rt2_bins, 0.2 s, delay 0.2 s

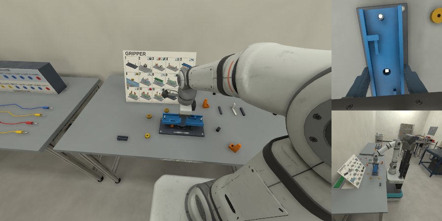R 375 104 73, 0 0 -100, 100 0 0, 56. Base. Camera 3 156 524, 68 6 -73, 8 -100 0

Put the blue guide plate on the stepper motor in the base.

0 128 128 127 128 128 128 153 128 128 128
